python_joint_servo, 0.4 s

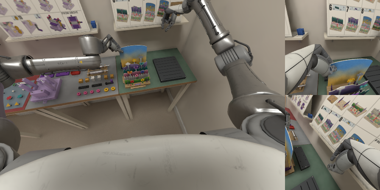R joints 60 43 -25 77 75 -70 -6, 815 -233 293, 9 23 -97, 77 61 21, 4, tips 16 36 134, 17 65 135, 7 47 80, -11 43 71. L joints 68 57 -80 114 21 -46 124, 706 72 222, 21 -60 -78, -97 -20 -11, 0, tips 18 -45 133, 18 -56 135, 7 -48 68, -11 -46 60. Torso joints 758. Base. Camera 124 -7 620, 50 -5 -86, -11 -99 0
right.servo_j([1.051, 0.748, -0.433, 1.348, 1.307, -1.223, -0.111])
right.gripper.move(0.004)
right.move_thumb(0.016, 0.036, 0.134)
right.move_index(0.017, 0.065, 0.135)
right.move_middle(0.007, 0.047, 0.080)
right.move_ring(-0.011, 0.043, 0.071)
left.servo_j([1.179, 0.989, -1.394, 1.985, 0.373, -0.811, 2.170])
left.gripper.move(0.000)
left.move_thumb(0.018, -0.045, 0.133)
left.move_index(0.018, -0.056, 0.135)
left.move_middle(0.007, -0.048, 0.068)
left.move_ring(-0.011, -0.046, 0.060)
torso.move(0.758)
base.move(0.000, 0.000, 0.000)

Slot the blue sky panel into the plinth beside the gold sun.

left.servo_j([1.150, 0.979, -1.387, 1.989, 0.330, -0.827, 2.187])
left.move_thumb(0.022, -0.085, 0.109)
left.move_index(0.027, -0.014, 0.106)
